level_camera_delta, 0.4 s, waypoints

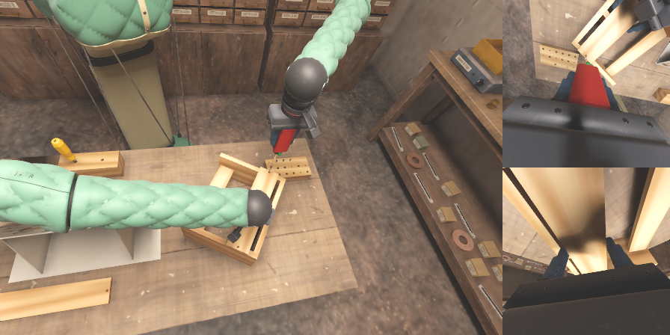R 101 721 276, 13 94 33, -93 0 37, 69. L 159 538 421, 0 100 0, -98 0 -19, 42. Base. Camera 868, 11 85 51, 99 -13 0

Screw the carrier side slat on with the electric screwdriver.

R499509500499501500490 L500510500500501500490 B500500500
